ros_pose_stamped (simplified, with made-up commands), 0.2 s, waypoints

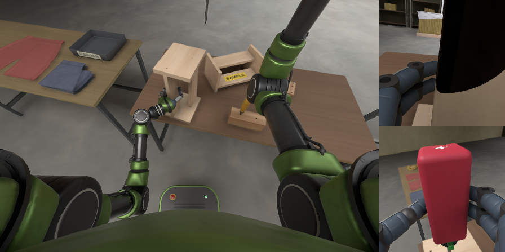R 553 -47 659, 60 78 -15, 79 -61 1, 35, tips 0 -22 142, 12 30 148, -12 30 148. L 634 73 169, 94 -35 1, -35 -94 2, 11, tips 0 18 144, 12 -10 145, -12 -10 146. Base. Head 0 60. Camera 102 1 700, 49 0 -87, 0 -100 0
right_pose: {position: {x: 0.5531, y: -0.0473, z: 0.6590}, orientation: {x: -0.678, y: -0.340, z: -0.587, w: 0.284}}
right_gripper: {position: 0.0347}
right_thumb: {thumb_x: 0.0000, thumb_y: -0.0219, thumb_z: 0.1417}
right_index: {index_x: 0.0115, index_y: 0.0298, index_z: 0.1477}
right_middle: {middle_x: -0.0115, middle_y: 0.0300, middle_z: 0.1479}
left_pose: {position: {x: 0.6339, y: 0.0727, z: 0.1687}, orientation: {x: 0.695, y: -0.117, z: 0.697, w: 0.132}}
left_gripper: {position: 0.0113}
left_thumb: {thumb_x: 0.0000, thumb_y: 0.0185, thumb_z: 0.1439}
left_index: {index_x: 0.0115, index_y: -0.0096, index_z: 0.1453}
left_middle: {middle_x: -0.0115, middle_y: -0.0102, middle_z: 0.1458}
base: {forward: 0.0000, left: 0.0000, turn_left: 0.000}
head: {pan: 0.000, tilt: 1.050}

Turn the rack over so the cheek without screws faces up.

right_pose: {position: {x: 0.5693, y: -0.0867, z: 0.6338}, orientation: {x: -0.694, y: -0.307, z: -0.599, w: 0.255}}
right_gripper: {position: 0.0195}
right_thumb: {thumb_x: 0.0000, thumb_y: 0.0105, thumb_z: 0.1243}
right_index: {index_x: 0.0115, index_y: -0.0016, index_z: 0.1365}
right_middle: {middle_x: -0.0115, middle_y: -0.0024, middle_z: 0.1367}
left_pose: {position: {x: 0.6318, y: 0.0717, z: 0.1669}, orientation: {x: 0.697, y: -0.121, z: 0.695, w: 0.132}}
left_gripper: {position: 0.0000}
left_thumb: {thumb_x: 0.0000, thumb_y: -0.0135, thumb_z: 0.1266}
left_index: {index_x: 0.0115, index_y: 0.0164, index_z: 0.1299}
left_middle: {middle_x: -0.0115, middle_y: 0.0163, middle_z: 0.1312}
head: {pan: -0.002, tilt: 1.051}
